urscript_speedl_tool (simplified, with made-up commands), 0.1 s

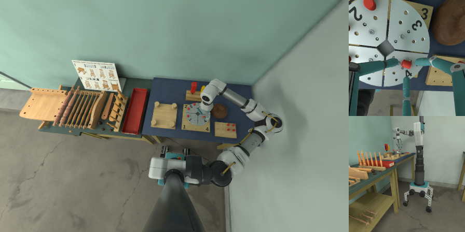R 237 859 343, 15 99 -4, 88 -15 -45, 38, tips 0 -26 200, 22 13 200, -22 12 199. Base. Camera 1852, 0 93 36, 100 0 0

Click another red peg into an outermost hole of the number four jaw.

speedl(in_tool([-0.009, -0.002, 0.017, -0.07, -0.04, -0.18]), a=5)
rq_move(200)
set_thumb([0.000, 0.000, 0.000])
set_index([0.000, 0.000, 0.000])
set_middle([0.000, 0.000, 0.000])
set_base([0.000, 0.000, 0.00])
